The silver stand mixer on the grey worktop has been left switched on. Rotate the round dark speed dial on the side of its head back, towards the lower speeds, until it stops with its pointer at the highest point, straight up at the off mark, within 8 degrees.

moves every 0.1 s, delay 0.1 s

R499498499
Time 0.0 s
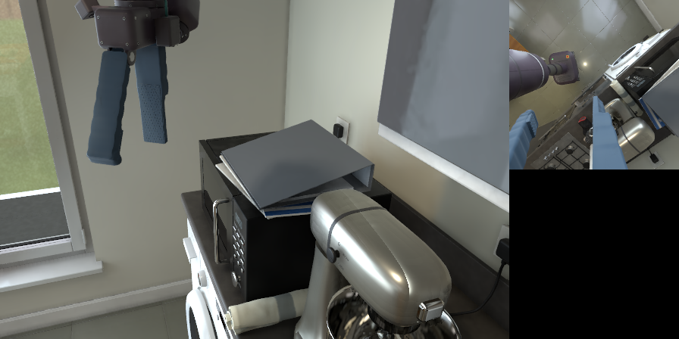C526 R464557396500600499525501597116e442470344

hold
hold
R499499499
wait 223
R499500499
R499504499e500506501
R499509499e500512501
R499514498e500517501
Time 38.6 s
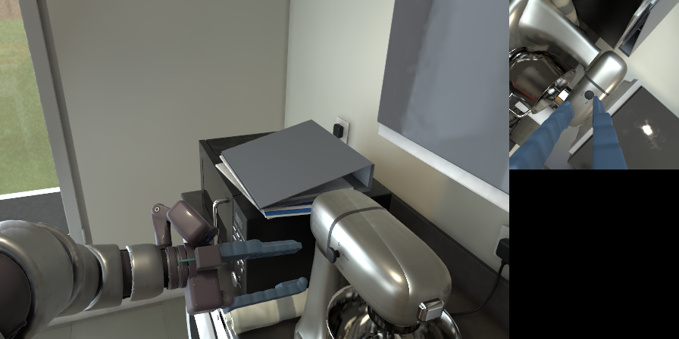C526 R521603393594508533480436574045e450559324

hold
hold
hold
hold
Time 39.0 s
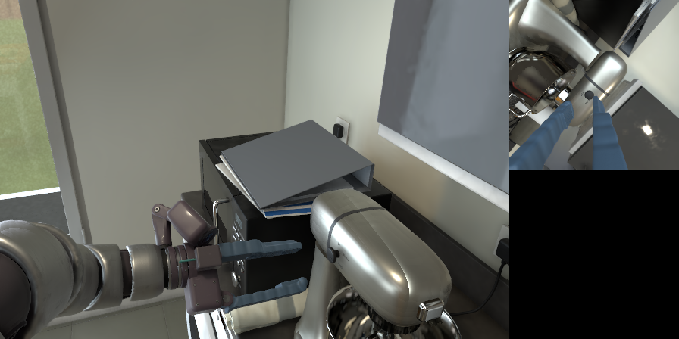C526 R521603393594508533480436574045e450559324

hold
hold
hold
hold
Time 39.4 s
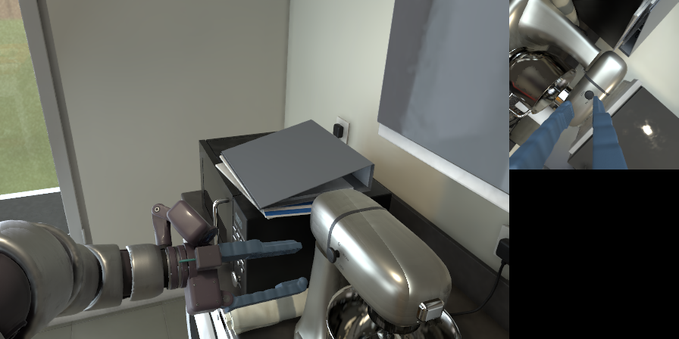C526 R521603393594508533480436574045e450559324

hold
hold
hold
hold
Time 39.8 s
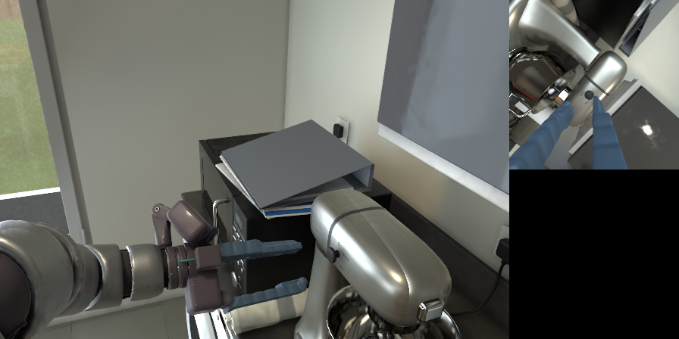C526 R521603393594508533480436574045e450559324

hold
hold
hold
hold
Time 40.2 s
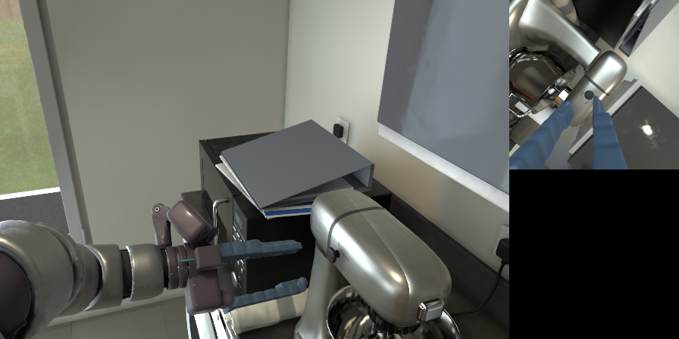C526 R521603393594508533480436574045e450559324

hold
hold
hold
hold
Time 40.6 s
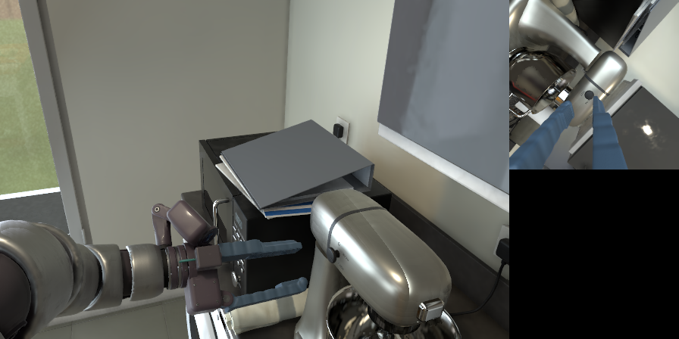C526 R521603393594508533480436574045e450559324

hold
hold
hold
hold
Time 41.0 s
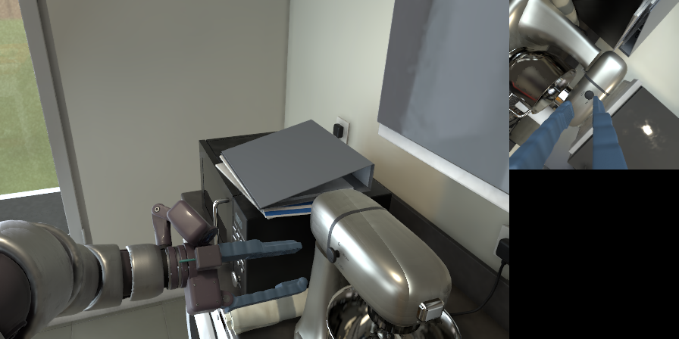C526 R521603393594508533480436574045e450559324

hold
hold
hold
hold
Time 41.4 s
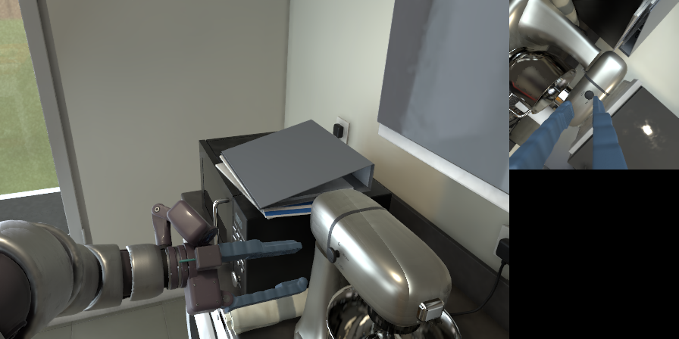C526 R521603393594508533480436574045e450559324

hold
hold
R504499501
R511499504501500498500
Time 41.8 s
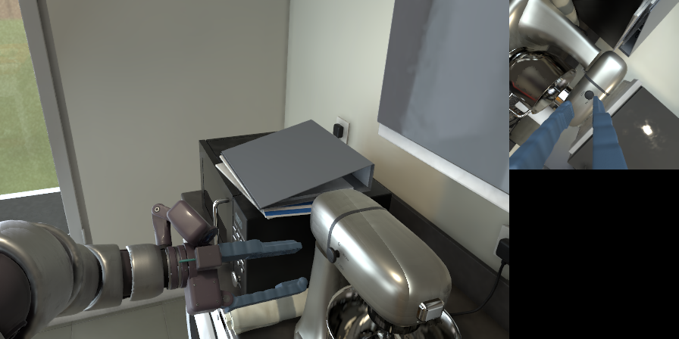C526 R522603393594508533480436574045e451559325

R518499507501500496500e513511507
R521500509501500496500e519516506
R522499508502499496500e519515505
R519498507502499496500e516512504
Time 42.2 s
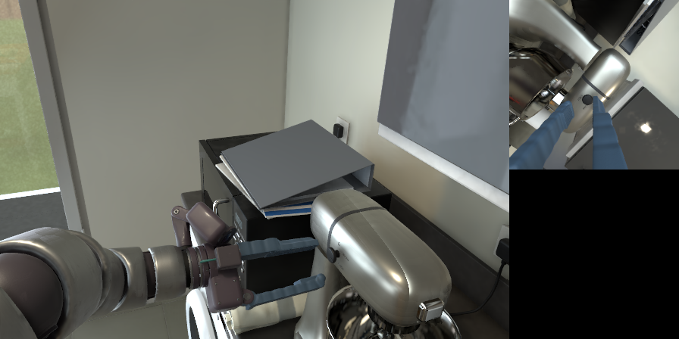C526 R530604397595503532477436573045e456563328

R515499505e512509504
R512499502e508504502
R508499498e507503498
R504501496e506503496
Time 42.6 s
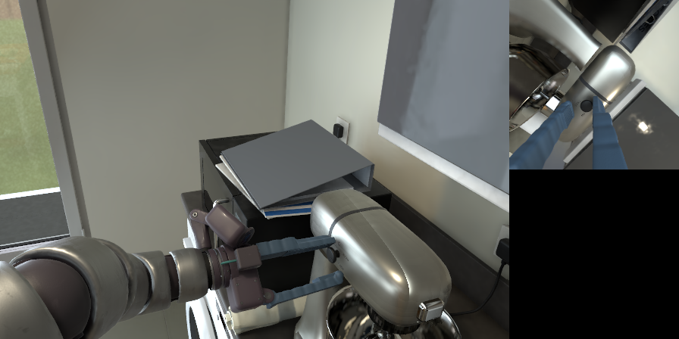C526 R537605399594500533475435572045e462567329

R501501497
hold
R501501497500500500489
hold
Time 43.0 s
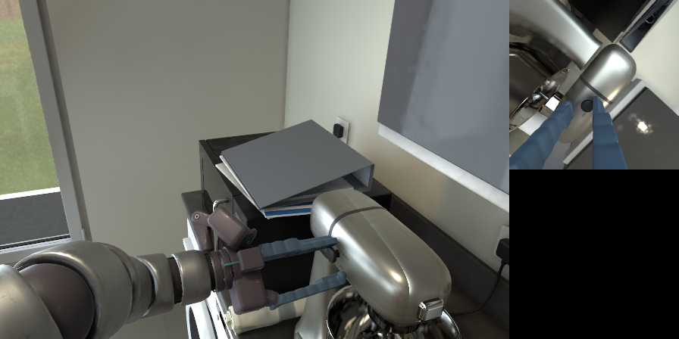C526 R537604399594499534474435572045e462568328

R501502497
hold
R501502497499501501484
hold
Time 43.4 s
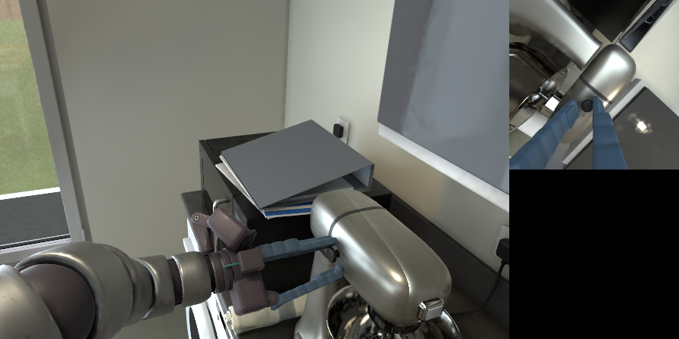C526 R537604399594499534473436572026e462568328

hold
hold
hold
hold
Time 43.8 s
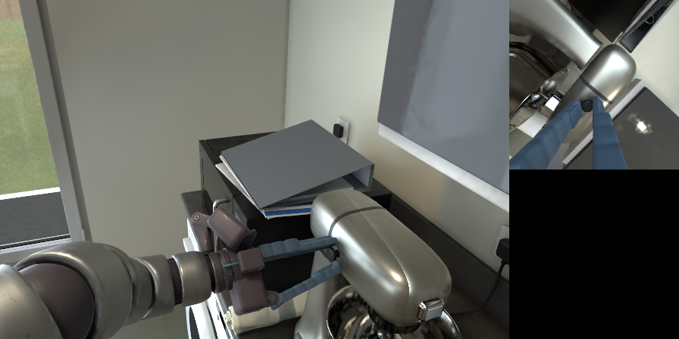C526 R537604399594499534473436572026e462568328

R501502497494501499500
R501503498486501496500
R501504498479501494500
R501505498474501492500
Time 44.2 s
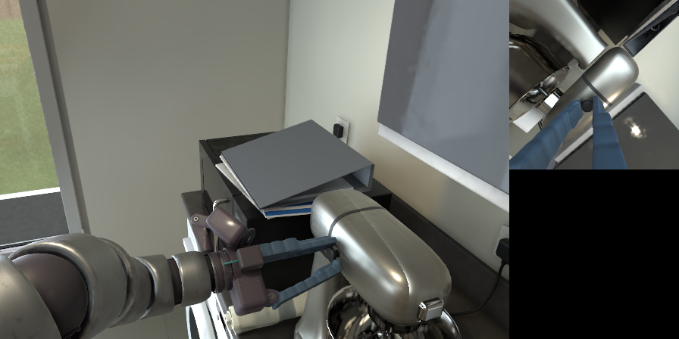C526 R537605399594499534471447580026e461566330

R501505498472501491500e486494515
R501505498472501490500
R501505497472501490500
R501505497471500490500
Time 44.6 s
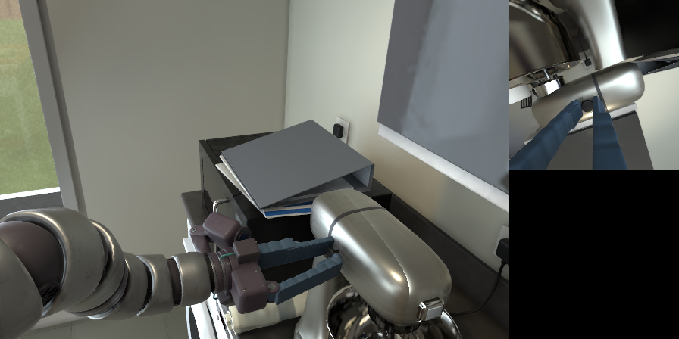C526 R537606400594499534466492594026e453562337

R501505496472500491500
R501505496472501490500
R501505496471500490500e484501515
R501505495472500491500e485501512
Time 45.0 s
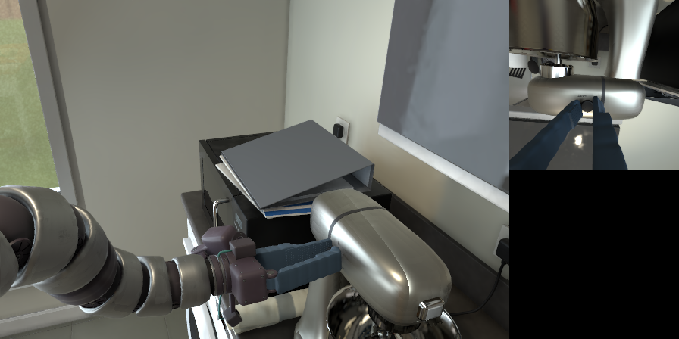C526 R537608400594499534469536588026e445562344

R502505495472500491500e483502513
R502504495472500491500e482504513
R502504494472500491500e482505511
R502504494472500491500e482507511
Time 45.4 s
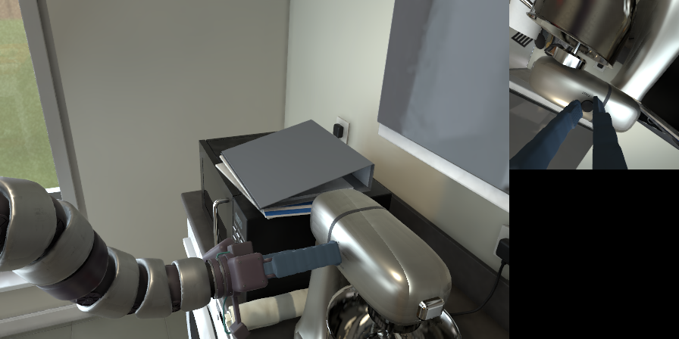C526 R537609400594500534477572565026e437563349

R502503494475500492500e485507509
R502503494479500493500e487507508
R502502495483500494500e490506506
R502502495486501496500e492505505
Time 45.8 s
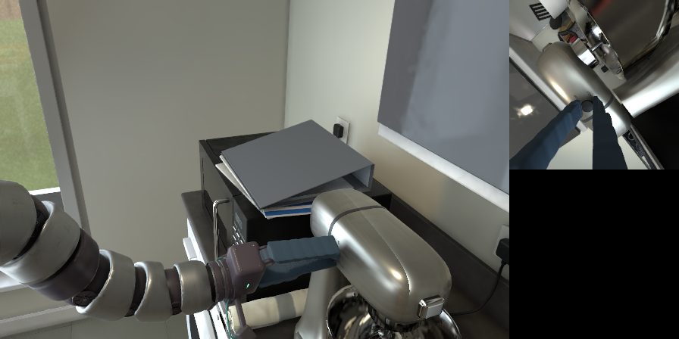C526 R537609399594499534486591539026e431565352

R502502495490501497500
R502503495493501498500
hold
hold
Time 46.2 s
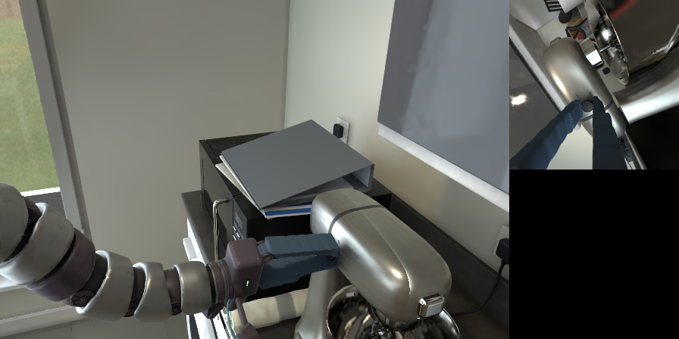C526 R537609399594499534490595530026e429566353

hold
hold
hold
R501502498499501501520
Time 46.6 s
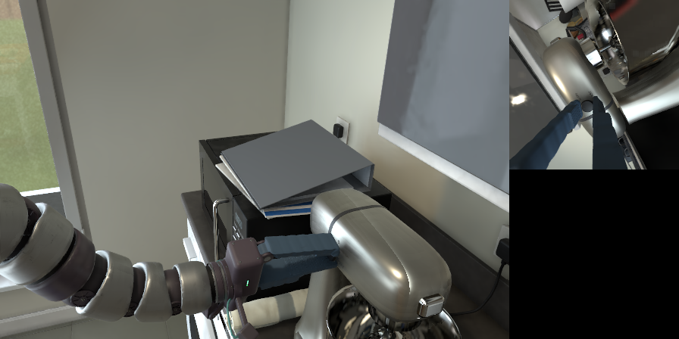C526 R537609399594499534490595530026e429567353

R500502499499501501526
hold
hold
hold
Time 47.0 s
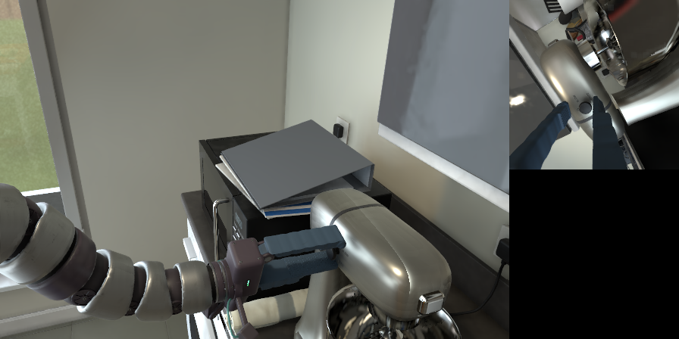C526 R538610399594500533489595530052e429567354

R498499499500500500508
R493500498
R487501496499500501500
R477501493498500506500
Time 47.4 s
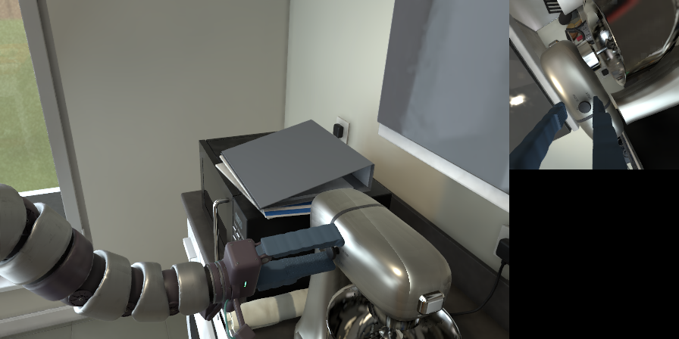C526 R535611398594501533489595529060e426566353

R469501489497500510500
R463500487495500514500e470471472
R461501486494500516500e471469468
R464499489495500514500e478472470
